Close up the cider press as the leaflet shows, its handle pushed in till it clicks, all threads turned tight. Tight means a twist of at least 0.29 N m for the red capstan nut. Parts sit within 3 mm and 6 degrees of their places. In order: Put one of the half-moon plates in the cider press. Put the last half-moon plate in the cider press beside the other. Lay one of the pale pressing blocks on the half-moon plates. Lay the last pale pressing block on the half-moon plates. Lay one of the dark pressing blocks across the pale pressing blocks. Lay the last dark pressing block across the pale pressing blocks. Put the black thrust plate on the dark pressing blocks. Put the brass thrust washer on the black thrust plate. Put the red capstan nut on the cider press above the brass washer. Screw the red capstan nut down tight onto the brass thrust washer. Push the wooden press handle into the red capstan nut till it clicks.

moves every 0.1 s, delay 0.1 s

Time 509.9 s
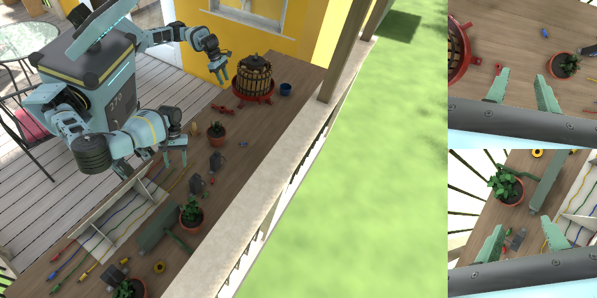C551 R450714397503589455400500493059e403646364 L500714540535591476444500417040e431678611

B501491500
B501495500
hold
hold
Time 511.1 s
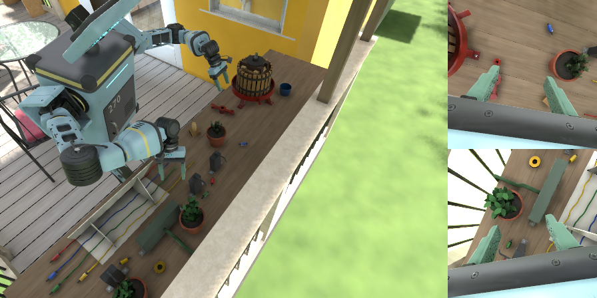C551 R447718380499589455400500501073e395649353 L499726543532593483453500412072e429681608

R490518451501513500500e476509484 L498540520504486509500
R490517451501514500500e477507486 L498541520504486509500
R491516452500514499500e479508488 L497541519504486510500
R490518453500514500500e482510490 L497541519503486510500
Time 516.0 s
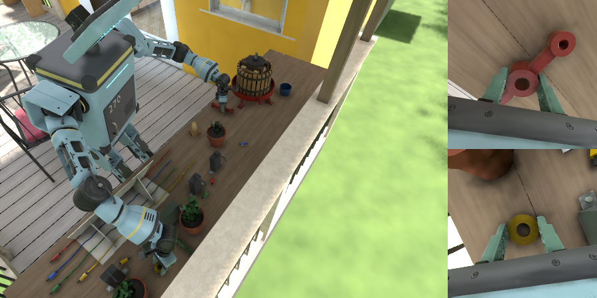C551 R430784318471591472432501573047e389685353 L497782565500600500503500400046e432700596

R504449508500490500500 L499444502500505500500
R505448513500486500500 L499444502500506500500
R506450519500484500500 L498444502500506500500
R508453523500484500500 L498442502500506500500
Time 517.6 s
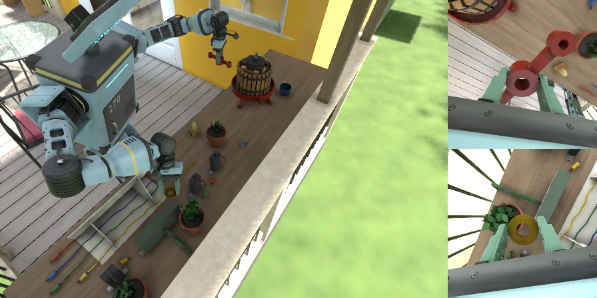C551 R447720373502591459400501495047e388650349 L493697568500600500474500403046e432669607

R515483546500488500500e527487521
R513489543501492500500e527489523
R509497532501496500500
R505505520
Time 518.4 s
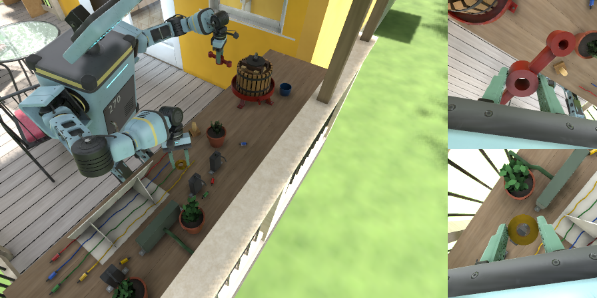C551 R455714399509591461403500476047e404646362 L493697568500600500474500403046e433669607

hold
B500502500
B499505499
B499508498
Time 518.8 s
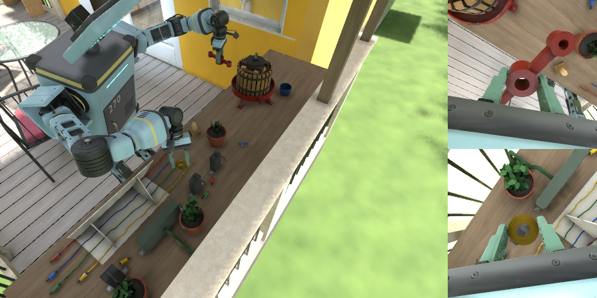C551 R455714399509592461403500476047e404646362 L493697568500600500474500403046e433669608

B498512497
R500500501 B498515496
B497518495
B497521495
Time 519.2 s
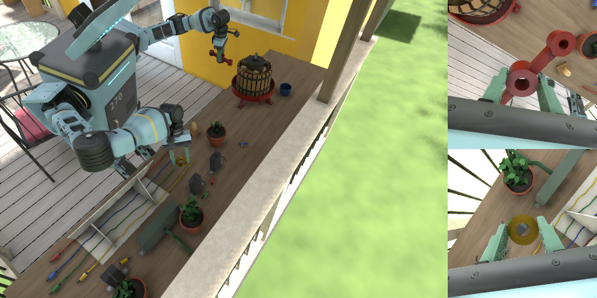C551 R455714404509592461403500477047e403646366 L495697572500600500473500404046e434669612

B496523494
B496526493
B496529493
B496531492
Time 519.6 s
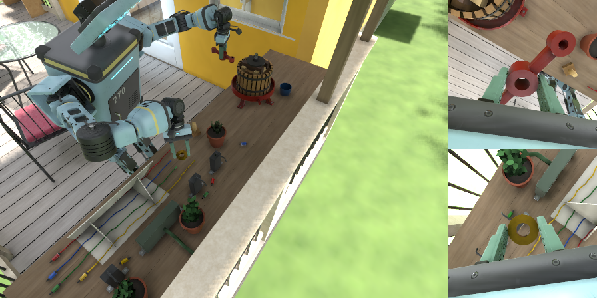C551 R455714414508592461402500479047e402646379 L498697582500600500471500404046e439669623

B495532492
B495534491
B495536491
B494537490
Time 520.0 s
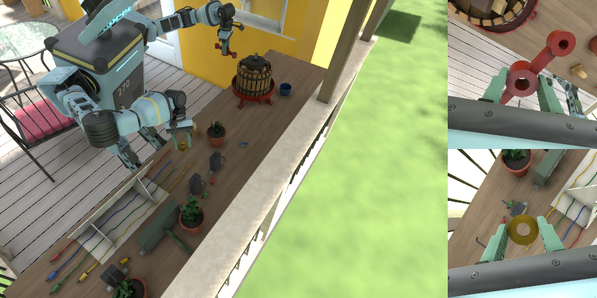C551 R455714427507592460402500482047e401646393 L502697593500600500469500405046e445669636

B494537490
B494538490
B494539491
B494539490
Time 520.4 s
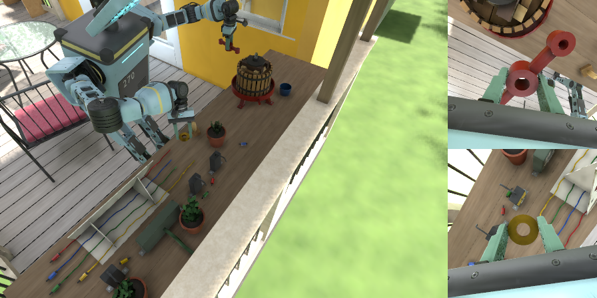C551 R455714439506592460401500484047e401646404 L507697604500600500466500406046e449669647

B495538490
B495538490
B495537491
B494536491
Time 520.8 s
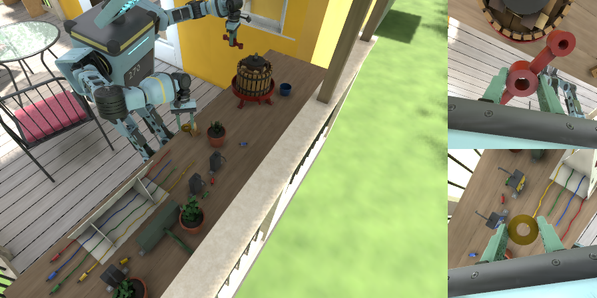C551 R456714453505592460401500487047e400646420 L513697616500600500463500407046e456669661

B494534491
B495533492
B496531492
B496529493
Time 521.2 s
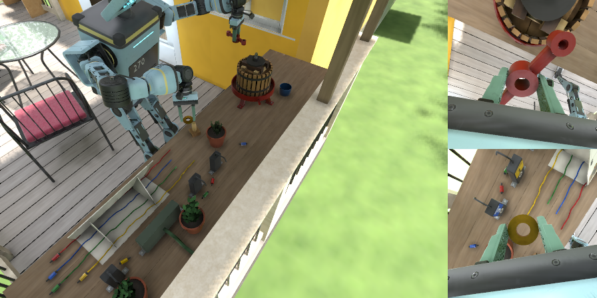C551 R456714466504591460401500490047e400646434 L518697627500600500461500408046e463669674

B496526493
B496523494
B497521495
B497518496
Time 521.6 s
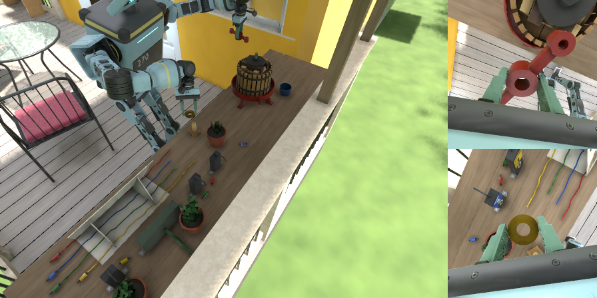C551 R457714475503591460400500492047e401646445 L522697635500600500459500409046e468669683

B498515496
B498511497
B499508498
B499505499
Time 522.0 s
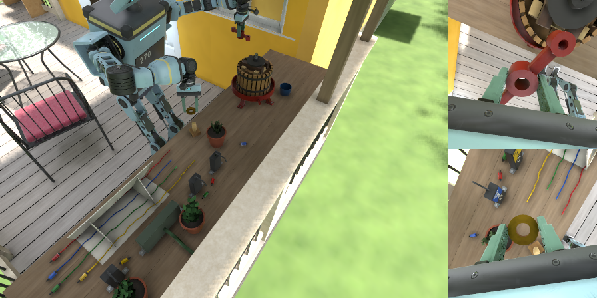C551 R458714481503591460400500493047e401646452 L525697640500600500458500409046e472669689

hold
B501502499
B501505498
B502509497
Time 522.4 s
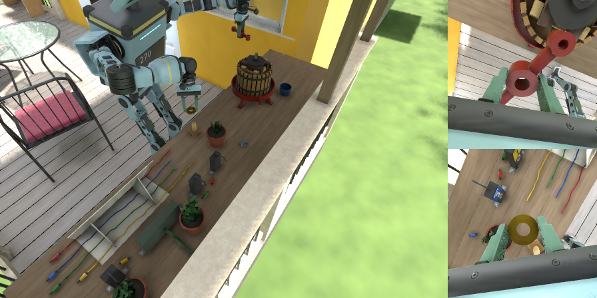C551 R458714481503592460400500493047e401646453 L525697640500600500458500409046e473669690

B503513496
B503517496
B504520495
B504523494
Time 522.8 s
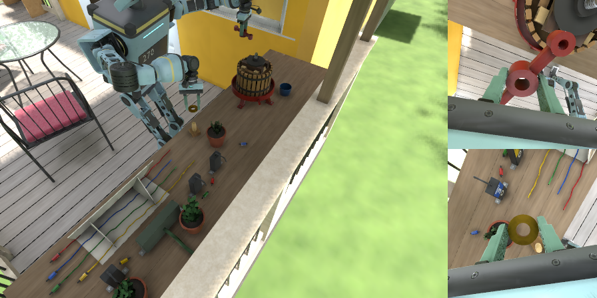C551 R461714486502592460400500495047e404646459 L530697644500600500457500410046e479669695

B505525493
B506528492
B506530491
B507532491
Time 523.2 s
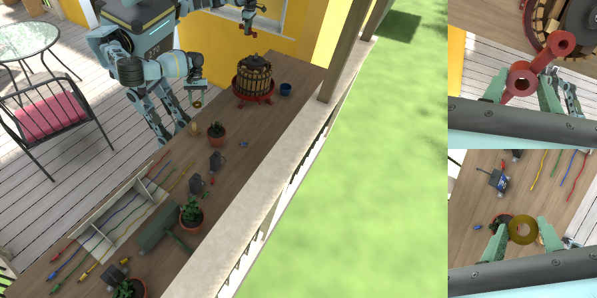C551 R466714493501592460400500497047e407646465 L538697650500600500455500411046e486669700

B507534490
B507536490
B507537490
B508537490
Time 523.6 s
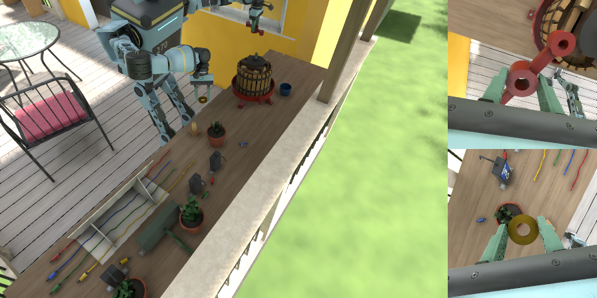C551 R473714504500592460400500500047e415646480 L551697658500600500452500412046e502669711

B508538489
B508538489
B508538489
B508537489
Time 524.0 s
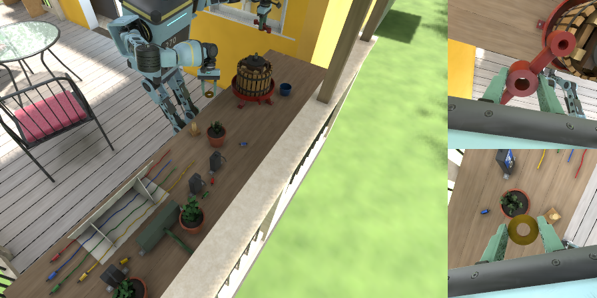C551 R481714514498591460400500504047e422646492 L564697666500600500449500414046e517669721

B508536490
B507536490
B507534490
B507532491
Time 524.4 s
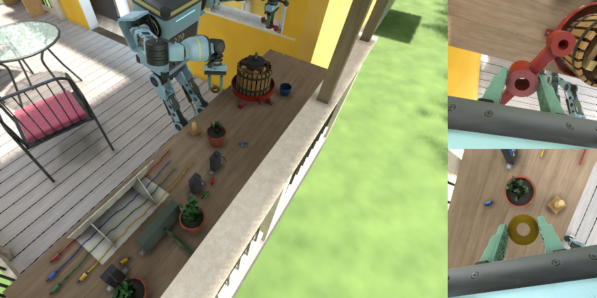C551 R488714523497592460400500506047e427646501 L575697672500600500446500416046e527669727

B506530492
B505528492
B505525493
B505522494
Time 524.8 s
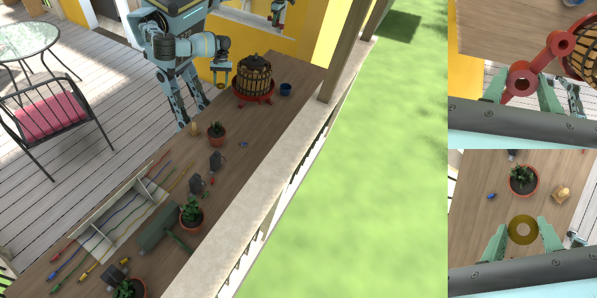C551 R495714531496591460400500509047e434646513 L586697678500600500444500417046e542669736

B504519495
B503516495
B502512496
B502509497
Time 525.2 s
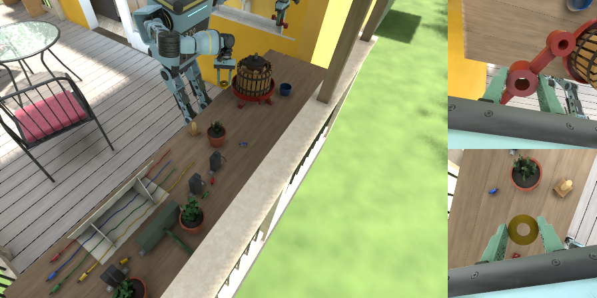C551 R499714536495591460401500511047e438646518 L592697681500600500443500418046e548669739

B501505499
hold
hold
R500499501
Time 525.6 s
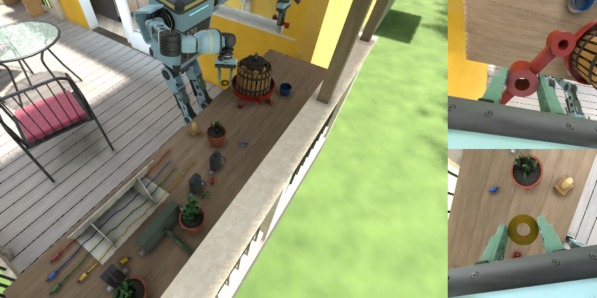C551 R499714536495591460401500511047e438646519 L593697682500600500443500418046e550669740

R506497509500499500500
R513495518500497500500
R520493527500491500500
R524491533500486500500
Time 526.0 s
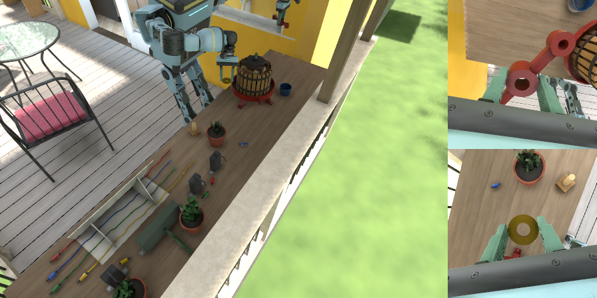C551 R503713542497591460400500507047e442645520 L593697682500600500443500418046e549669740

R525490535500483500500
R526489535500482499500
R526489534500482499500e523492519
R526490535500482500500e523492520
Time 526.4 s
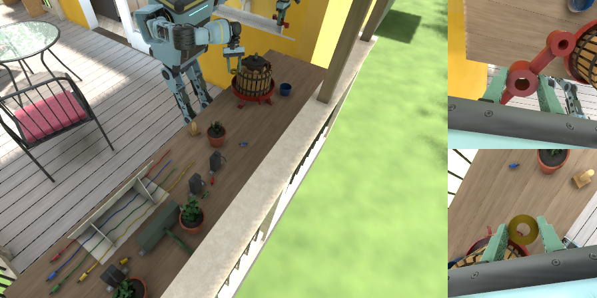C551 R516708559509591460402500478047e456642530 L593697682500600500443500418046e549669740

R526490535500482500500e522494520
R526491535500482500500e521496520
R526490535500482499500e520496521
R526491536500482499500e519497522
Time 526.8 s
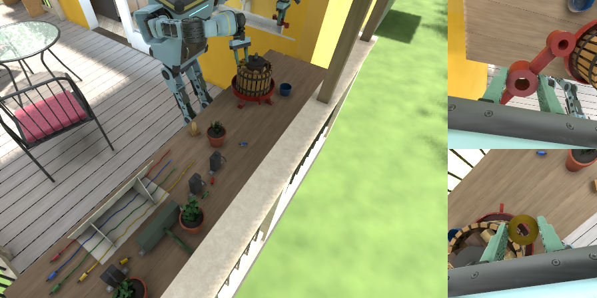C551 R526704572518591463411499455047e463641537 L593697682500600500443500418046e550669740

R526491536500482500500
R526491536501482500500
R525494536501482500500
R526495536500482499500
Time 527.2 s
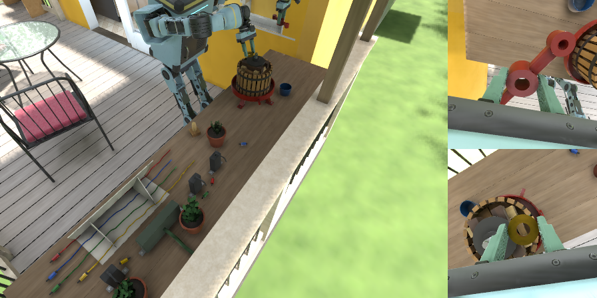C551 R538700588527592470426500433047e471640547 L593697682500600500443500418046e549669740

R526499537500484499500
R524503535500488500500
R516508524500493500500
R508512511
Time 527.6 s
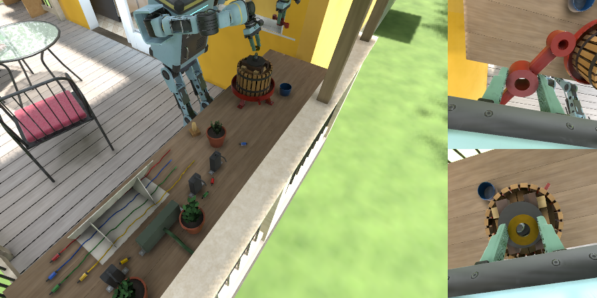C551 R549701604533591476442499418047e479642559 L593697682500600500443500418046e549669740

R502509503
hold
hold
hold
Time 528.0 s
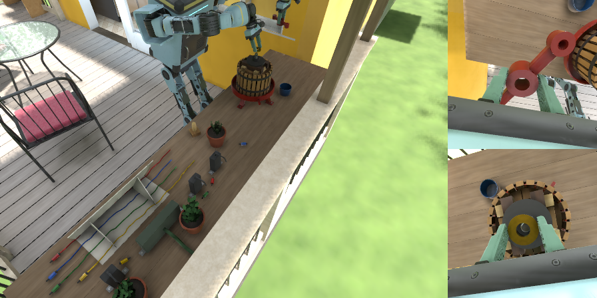C551 R550704605533591477443500418047e481644562 L593697682500600500443500418046e549669740

R499507498
R498513496501500499500
R498515497
R499513499
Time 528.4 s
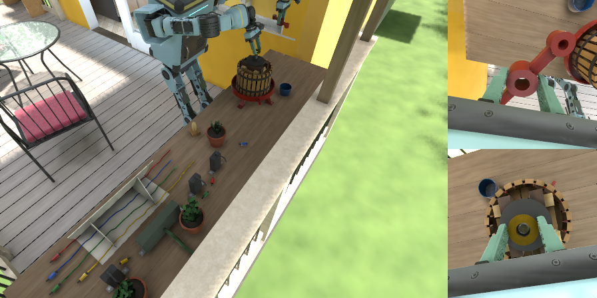C551 R550708604534591477443501418047e480647560 L593697682500600500443500418046e549669740

R500513500
R499514500
R499512500
R500510500
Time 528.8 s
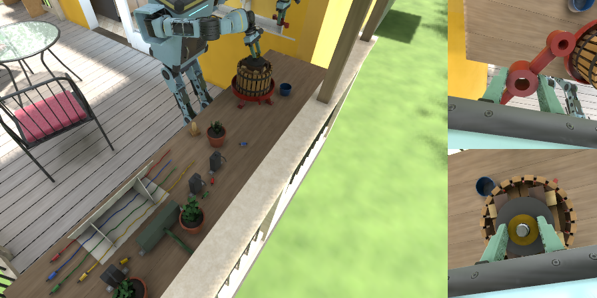C551 R550714604534591477443501418047e481650560 L593697682500600500443500418046e549669740

R500507499
R499504499500500500515
hold
hold
hold
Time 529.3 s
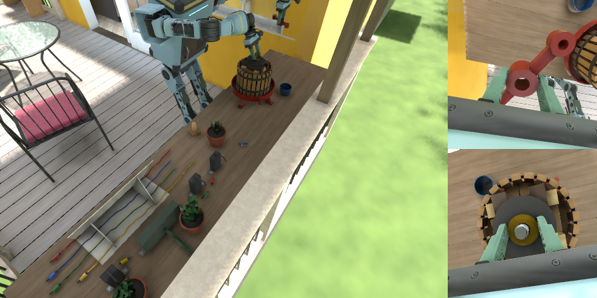C551 R550716604534591478443501418047e481651560 L593697682500600500443500418046e549669740

hold
hold
R500500500
hold
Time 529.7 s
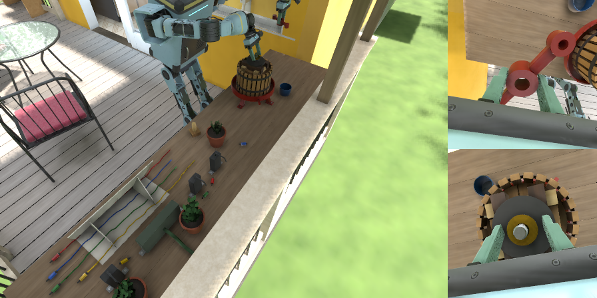C551 R550716604534591477443501418062e481651560 L593697682500600500443500418046e549669740

hold
hold
hold
R497490501 L494497490500501500500
R495480502 L487497479500503500500e505495493
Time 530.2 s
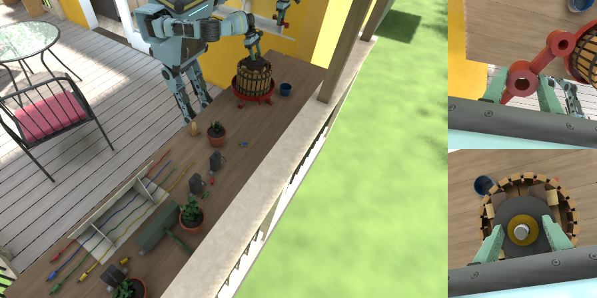C551 R550716604534591477443501418062e481650560 L593697681500600500443500418046e550669739

R492471502e496479498 L480496468500507500500e507491488
R487468499500499500500 L475495461500512500500e510491482
R475474487500496501500 L472494456500515500500e512491476
R464489473501493503494 L472495455500516500500e512490473
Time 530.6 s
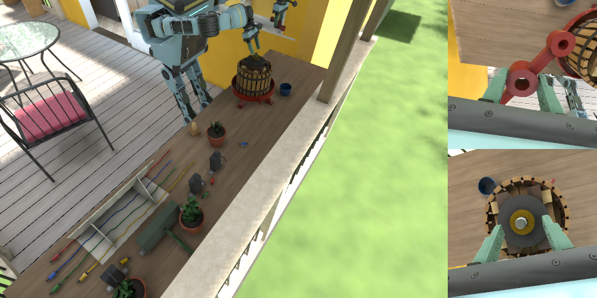C551 R545703604534591478444501417062e477642555 L584696666500600500432500427046e554665731

R461501465502490503500 L471495453500517500500e512487470
R461510464502487504500 L471494453500517500500e511485467
R461519465502485505500 L472496455500516500500e510485465
R463519465502485505500 L473495455500517500500e508487463
